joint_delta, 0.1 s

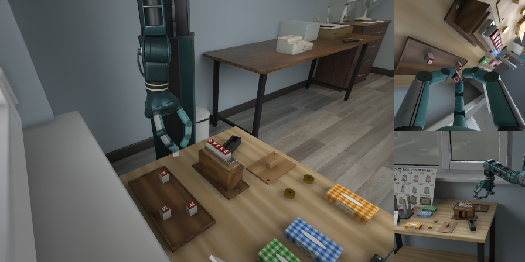R joints -14 3 104 -6 -104 -34, 465 127 124, 50 41 -77, 48 61 63, 21, tips 0 -20 152, 13 8 150, -18 10 152. Torso joints 747. Base. Camera 943 224 470, -85 -8 -53, -8 100 -2

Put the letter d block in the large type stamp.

R453476526584552704486t500503498i500500500m504497498 B500500500
